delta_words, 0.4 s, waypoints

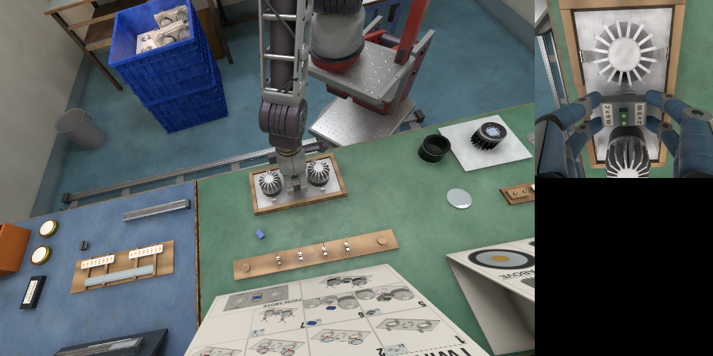R -30 614 328, 0 100 0, 15 0 -99, 51, tips 18 -34 146, 18 34 146, -18 34 147, -18 -34 146. Base. Camera 655, -15 87 47, 99 17 0

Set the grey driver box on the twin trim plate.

R right 1 near 3 tipaway 0 close 14t500505499i500492499m500491499r500508499 B500500500
